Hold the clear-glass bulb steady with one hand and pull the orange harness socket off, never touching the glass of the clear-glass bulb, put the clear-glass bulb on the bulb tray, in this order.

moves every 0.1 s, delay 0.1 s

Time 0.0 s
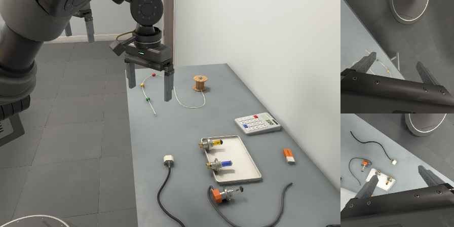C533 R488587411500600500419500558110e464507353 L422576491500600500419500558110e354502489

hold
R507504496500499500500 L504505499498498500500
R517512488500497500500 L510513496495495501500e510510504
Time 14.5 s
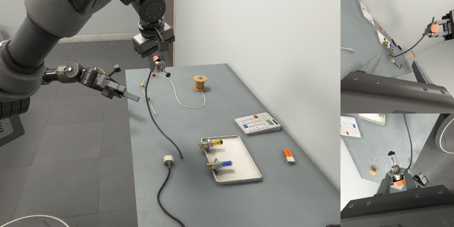C533 R492586452509592537417528451033e471509364 L467623473581501441461427444085e348629522

R495534524508516505500 L500505500492493503500
R494541518507514504500 L500506500493495502500
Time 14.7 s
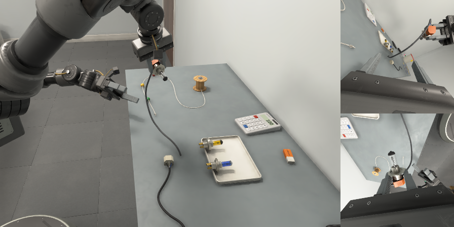C533 R492591457510591541411527463033e474512368 L467623473584499446466422448085e347632520

R493547511506512504500 L499505500494496502500
R494549503504508502500
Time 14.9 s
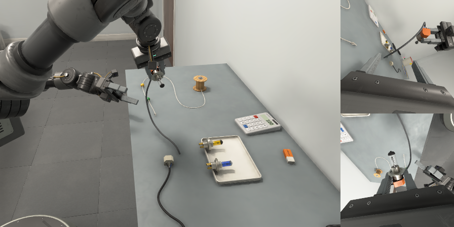C533 R490599462512589544407526474033e478515373 L467624473586498449469419450085e346635518

R494548496502504501500
R495543491
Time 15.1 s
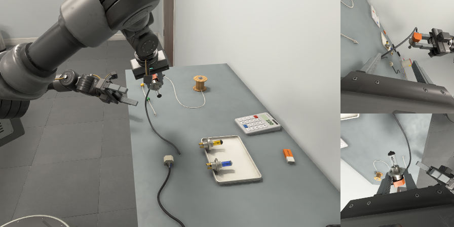C533 R489610463513588546405524481033e482519376 L467625473587498451471417452085e345637517

R495535489
R496527489
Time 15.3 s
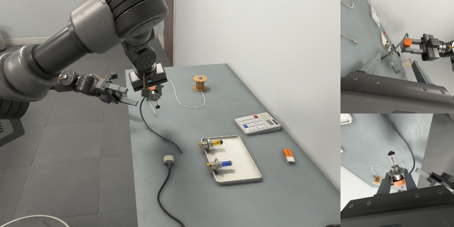C533 R488619461513588546405524482033e486524377 L467625473587498451471417452085e345637517

R497521490
R498512494 L500500500
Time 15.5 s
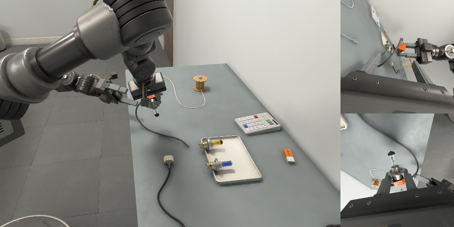C533 R487625459513588546405524482033e488528377 L467625473587498451471417452085e345637517

hold
hold
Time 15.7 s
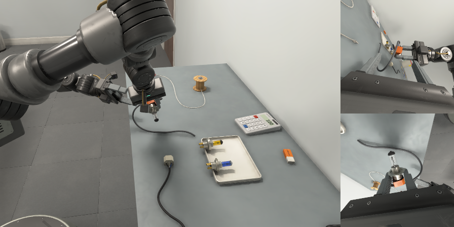C533 R487628458513588546405524482033e489530377 L467625473587498451471417452085e345637517

hold
hold
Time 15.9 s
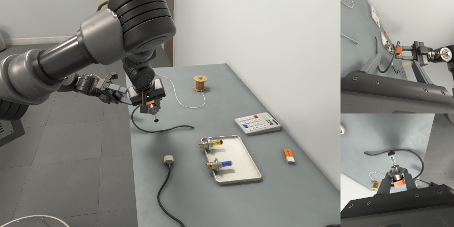C533 R487628458513588546405524482033e489530377 L467625473587498451471417452085e345637517

hold
hold
L511499493
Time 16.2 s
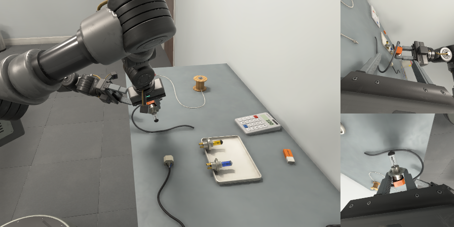C533 R487628458513588546405524482033e489530377 L467625473587498451471417452085e345637517

L523499486
L531498482
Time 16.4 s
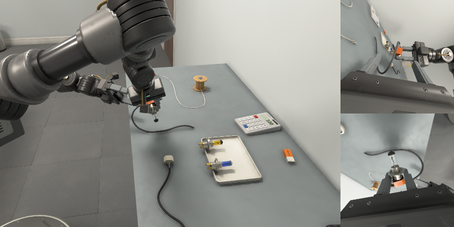C533 R487628458513588546405524482033e489530377 L470625471587498451471417452085e346636516

L531498482500499500500
L528498483
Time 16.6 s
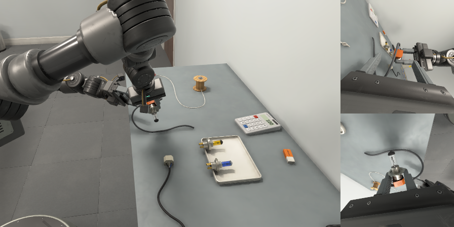C533 R487628458513588546405524482033e489530377 L477625467587498451471417452085e352635512

L523498486500499500470
L518498490
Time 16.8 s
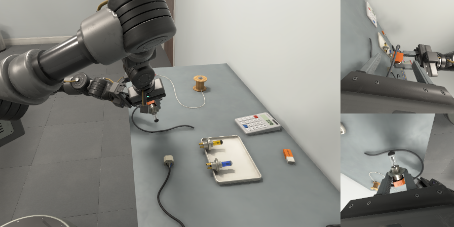C533 R487628458513588546405524482033e489530377 L482625464587498451471417452085e358632508

L513498491
L507498495
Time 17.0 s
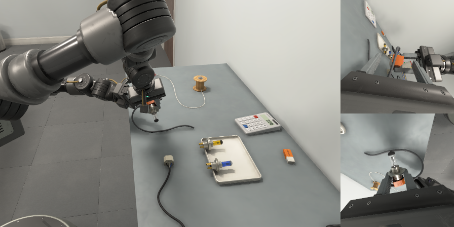C533 R487628458513588546405524482033e489530377 L486624462587498451471417452077e362631506

hold
hold
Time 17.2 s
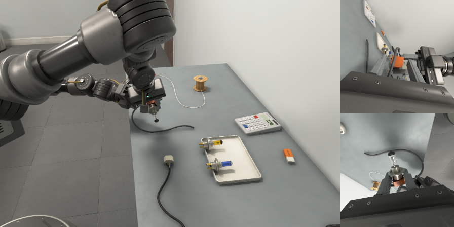C533 R487628458513588546405524482033e489530377 L487624461587498452471417452055e364630504

L499500500500500500463
hold
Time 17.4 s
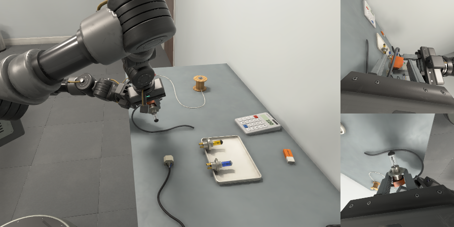C533 R487628458513588546405524482033e489530377 L487624461587498452471417452048e364630504

hold
hold
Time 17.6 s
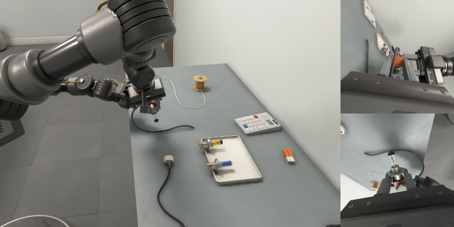C533 R487628458513588546405524482033e489530377 L487624461587498452471417452030e364630504

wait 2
L499499502
L498498504
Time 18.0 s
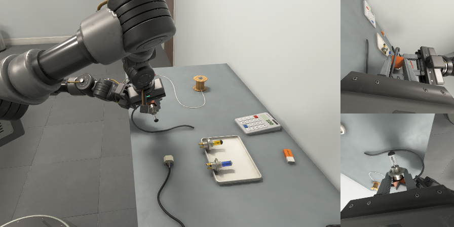C533 R487628458513588546405524482033e489530377 L487624461587498452471417452030e364630504

L498497507
L497496508
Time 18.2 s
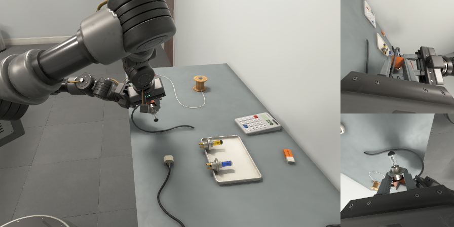C533 R487628458513587547405524482033e489530377 L487624461587498451471417452030e363630505

L497496509
L497495510
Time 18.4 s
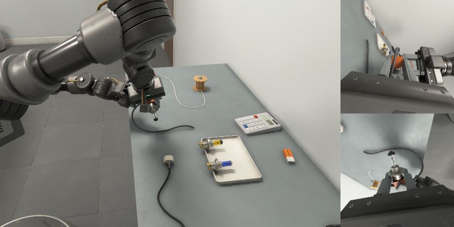C533 R486627459513587547405524482033e489530377 L486623462587498451471417452030e363629505

L497495512
L496495513
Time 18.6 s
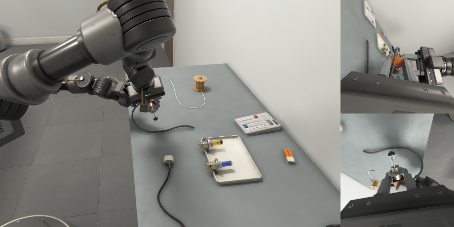C533 R486627459513587548405524482033e489530377 L486623462587498451471417452030e363629506

L496494515
L496494516
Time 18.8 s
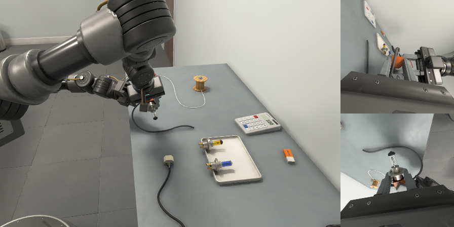C533 R486627460512587549405524481033e489530377 L486623463587499450471417452030e363629506

L495493518
L495493520
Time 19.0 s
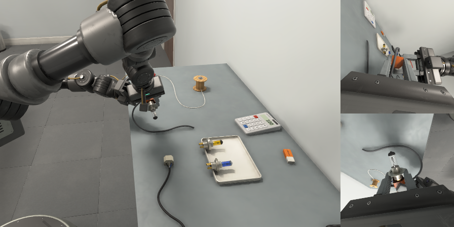C533 R486626460512586549405524481033e489530377 L486622464587499450471417452030e363628507

L495494518
hold
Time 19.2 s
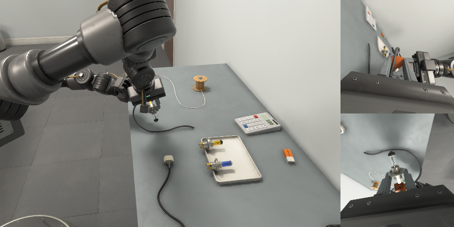C533 R487628458513587547405524482033e489530377 L485621468587498452471417452030e362628509

hold
hold
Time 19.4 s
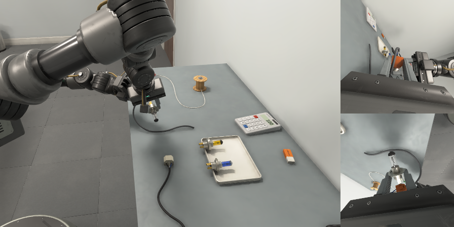C533 R487628458513588546405524482033e489530377 L484620469587498452471417452030e361628510

hold
hold
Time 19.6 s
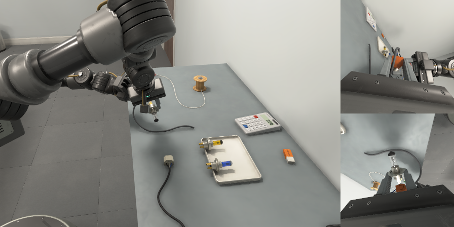C533 R487628458513588546405524482033e489530377 L484620469587498452471417452030e361628510

R510498494498499499500 L500499503505500501500
R522496486497497499500 L500499504510501502500
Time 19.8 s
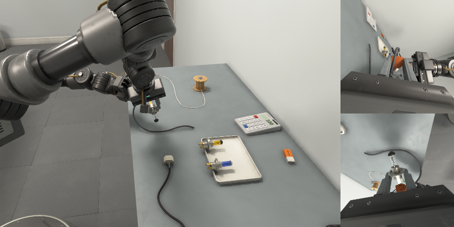C533 R487628458513588546405524481033e489530377 L484620469587498452471417451030e361628510

R531495481494494498500 L500501503514502504500
R535496479491491497500 L501504500518502505500
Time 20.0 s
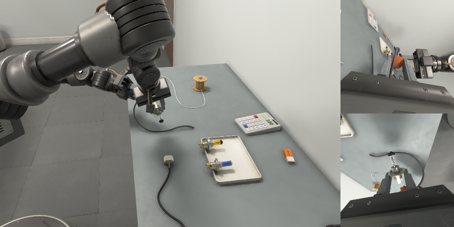C533 R493627454513589544406524478033e489530373 L484620470587504451472421445030e362626512

R536498480489489496500 L502505500519502505500
R535499481489488495500 L502506500519503505500
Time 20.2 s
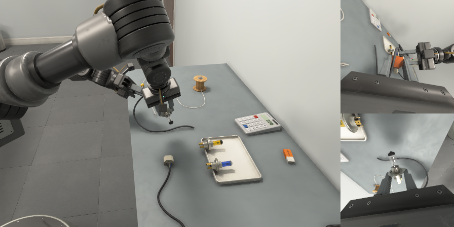C533 R500626450512592539408525470033e488530370 L485621469586514451474429435030e363621515

R533499483488488495500 L502506500519503505500
R532500482488488495500 L502506499520502505500
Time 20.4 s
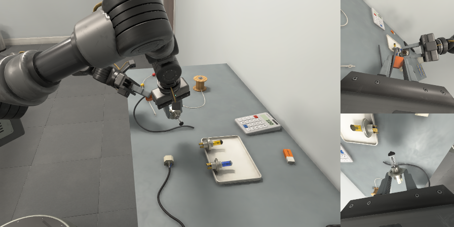C533 R507626446512594532412525459033e488529370 L485623470584523451475437427030e365615516

R531501483488488495500 L501507498520502505500
R530501484488489495500 L501508498519502504500
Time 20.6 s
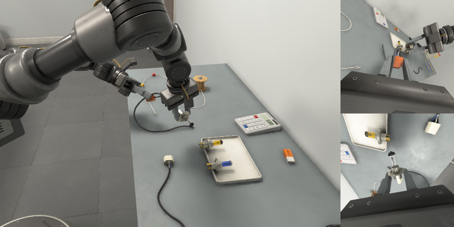C533 R514626442512596525417524450033e487527373 L486624469583533454476448418030e367609518

R530501485488489495500 L502509499519503504500
R530502485488488495500 L502510499519503505500
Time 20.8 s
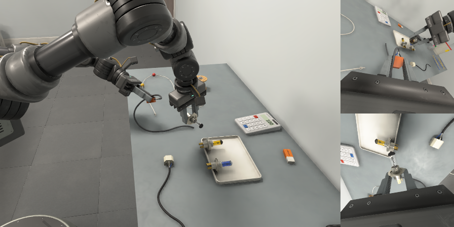C533 R520627439514597518422522441033e487526377 L486626469581541458476458412030e370604518

R530503485488488495500 L502511499520502505500
R530503485489488495500e502503520 L502513499519502505500
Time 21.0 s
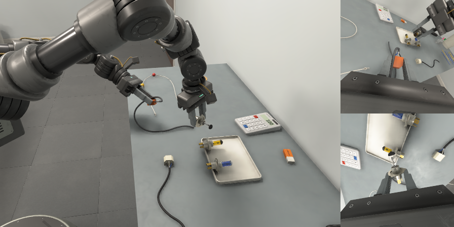C533 R527627436516598511429519433033e487525382 L487628469579549463475470408030e373599516

R529503485489488495500e504507517 L503516498519502505500
R529505485488488495500e504509518 L503519498518502505500
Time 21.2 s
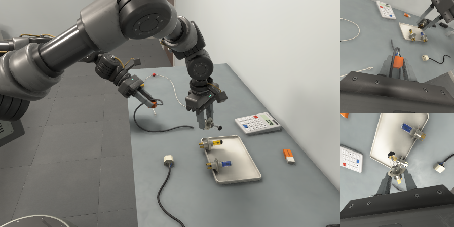C533 R533628433518598504435515425033e487526386 L487631469576556469474482405030e375595514

R529506486488488495500e506512518 L503525497515501504500
R529508487488488495500e506513518 L503530497511501503500
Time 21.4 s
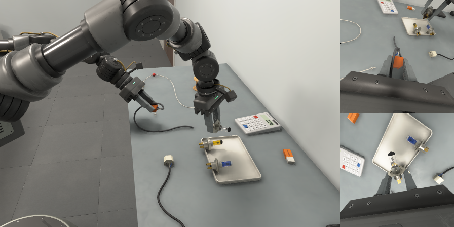C533 R539629429521598498443510419033e488528390 L488635468574563475473494404030e379591511

R527510488490490496500 L502530498
R523512489491491496500 L501527498
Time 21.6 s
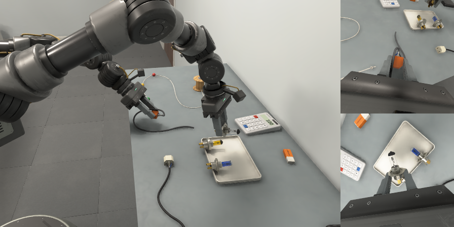C533 R545631427525597491450505413033e489530394 L489642467573566479473500404030e381592507

R517514493494494497500 L500522499
R511514495497497498500 L500515499
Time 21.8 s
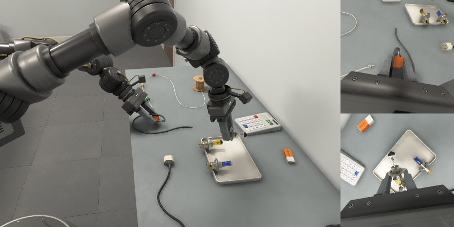C533 R550634425527595487456501410033e490533397 L489647467573566479473500404030e381595506

R505509498499499499500 L499508500
R501503499
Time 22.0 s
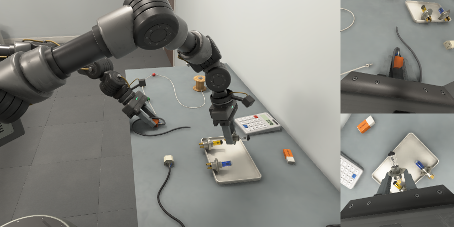C533 R552637424528595486457500410033e491536399 L489650467573566479473500404030e381597505

hold
L499500500500500500500
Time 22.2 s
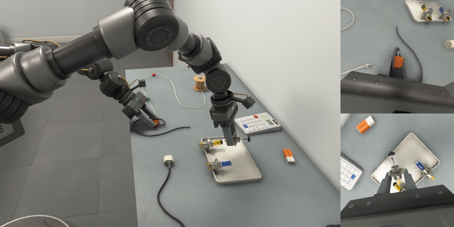C533 R552637424529595486457500410033e491536400 L489650467573565479473500404030e381597505

hold
R500506500
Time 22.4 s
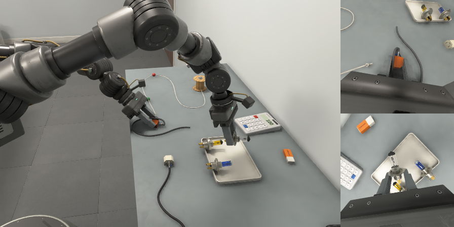C533 R552637424529595486457500410033e491536400 L489650467573565479473500404030e381597505

R500516500500499500500
R500523500
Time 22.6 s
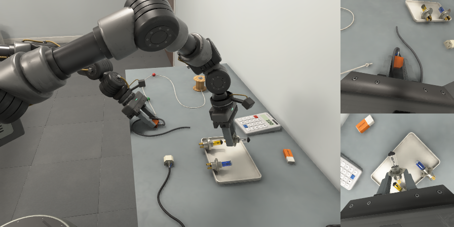C533 R552639424529595486457500410033e491537400 L489650467573565479473500404030e381597505

R500523500
R500519500
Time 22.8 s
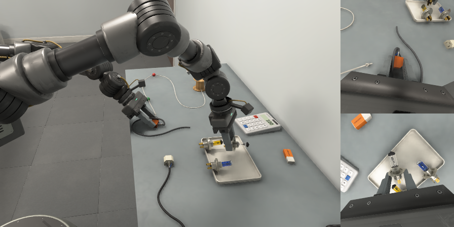C533 R552644424529595486458500409033e493540401 L489650467573565479473500404030e381597505

R499514500
R499508500
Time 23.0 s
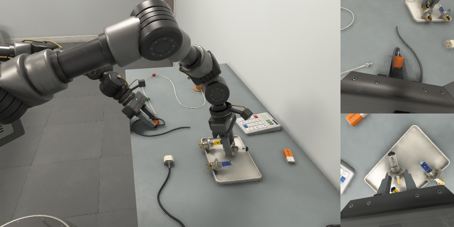C533 R552648424529595486458500409033e493542401 L489650467573565479473500404030e381597505

hold
hold
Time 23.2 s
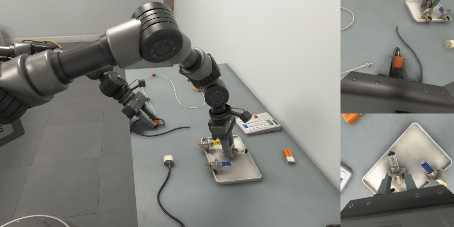C533 R552649424529595486458500409033e494544401 L489650467573565479473500404030e381597505

R500500500500500500520 L500500500500500500530
hold
hold
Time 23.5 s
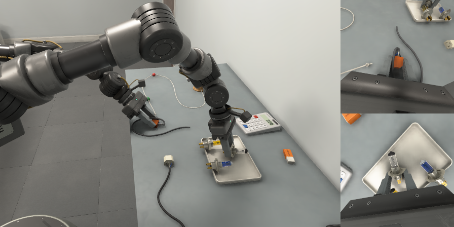C533 R552649424529595486458500409033e494544401 L489650467573565479473500404030e381597505

hold
hold
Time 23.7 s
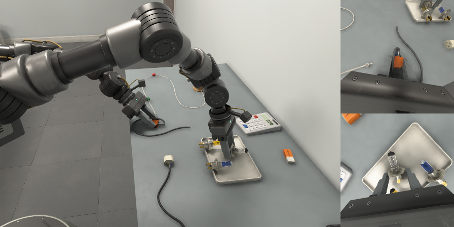C533 R552649424529595486458500409053e494544402 L489650467573565479473500404030e381597505

hold
hold
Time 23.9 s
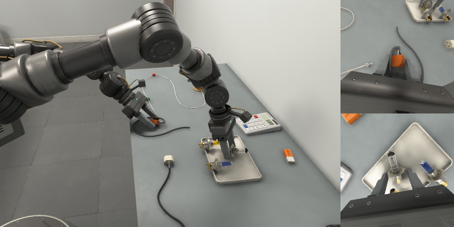C533 R552649424529595486458500409053e494544402 L489650467573566479473500404049e381597505

hold
R499498501 L499499500
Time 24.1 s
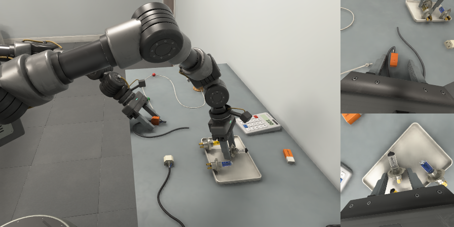C533 R552649424529595486458500409053e494544402 L489650467573565479473500404060e381597505

R497489502 L493492502
R494478502 L486484504
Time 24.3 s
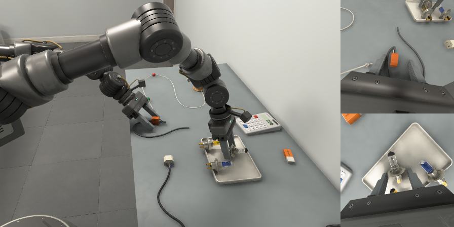C533 R552649424529595486458500409053e494544402 L489650467573565479473500404060e381597505

R493465501 L480472505
R494457499e491475487 L477464505
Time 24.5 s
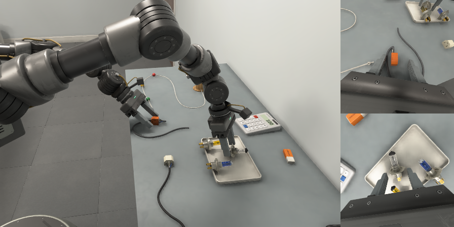C533 R551645424529595486458500409053e493541401 L486647468573565479473500404060e379596509

R498456494e493479482 L478461504
R502460489 L480463503
